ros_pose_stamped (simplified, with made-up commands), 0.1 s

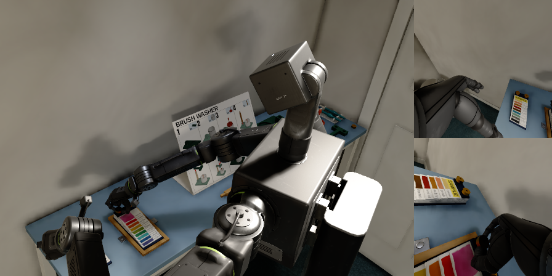R 617 -54 43, 0 0 -100, 96 26 1, 13, tips 16 21 91, 14 56 92, 5 37 59, -8 35 52, -18 34 47. L 461 303 331, 17 -56 -81, -84 -51 18, 81, tips 12 11 103, 20 -89 104, 5 -90 106, -8 -34 55, -18 -33 50. Base. Camera -125 761 1157, 37 -72 -58, -86 -51 8
right_pose: {position: {x: 0.6170, y: -0.0541, z: 0.0434}, orientation: {x: 0.606, y: 0.795, z: 0.003, w: 0.001}}
right_gripper: {position: 0.0128}
right_thumb: {thumb_x: 0.0156, thumb_y: 0.0214, thumb_z: 0.0907}
right_index: {index_x: 0.0144, index_y: 0.0562, index_z: 0.0922}
right_middle: {middle_x: 0.0052, middle_y: 0.0372, middle_z: 0.0586}
right_ring: {ring_x: -0.0080, ring_y: 0.0348, ring_z: 0.0516}
right_little: {little_x: -0.0182, little_y: 0.0342, little_z: 0.0466}
left_pose: {position: {x: 0.4612, y: 0.3032, z: 0.3311}, orientation: {x: 0.843, y: -0.442, z: 0.215, w: 0.220}}
left_gripper: {position: 0.0806}
left_thumb: {thumb_x: 0.0125, thumb_y: 0.0105, thumb_z: 0.1032}
left_index: {index_x: 0.0204, index_y: -0.0893, index_z: 0.1042}
left_middle: {middle_x: 0.0050, middle_y: -0.0897, middle_z: 0.1055}
left_ring: {ring_x: -0.0083, ring_y: -0.0339, ring_z: 0.0554}
left_little: {little_x: -0.0180, little_y: -0.0328, little_z: 0.0499}
base: {forward: 0.0000, left: 0.0000, turn_left: 0.000}

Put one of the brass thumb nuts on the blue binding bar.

right_pose: {position: {x: 0.6171, y: -0.0539, z: 0.0432}, orientation: {x: 0.607, y: 0.795, z: 0.002, w: 0.001}}
right_gripper: {position: 0.0149}
right_thumb: {thumb_x: 0.0085, thumb_y: 0.0204, thumb_z: 0.0908}
right_index: {index_x: 0.0209, index_y: 0.0576, index_z: 0.0922}
right_middle: {middle_x: 0.0052, middle_y: 0.0373, middle_z: 0.0580}
right_ring: {ring_x: -0.0081, ring_y: 0.0348, ring_z: 0.0513}
right_little: {little_x: -0.0177, little_y: 0.0342, little_z: 0.0457}
left_pose: {position: {x: 0.4611, y: 0.3033, z: 0.3312}, orientation: {x: 0.843, y: -0.442, z: 0.215, w: 0.219}}
left_thumb: {thumb_x: 0.0124, thumb_y: 0.0097, thumb_z: 0.1028}
left_index: {index_x: 0.0204, index_y: -0.0894, index_z: 0.1045}
left_middle: {middle_x: 0.0049, middle_y: -0.0899, middle_z: 0.1055}
left_ring: {ring_x: -0.0084, ring_y: -0.0341, ring_z: 0.0555}
left_little: {little_x: -0.0178, little_y: -0.0328, little_z: 0.0499}
base: {forward: -0.0001, left: -0.0001, turn_left: 0.000}
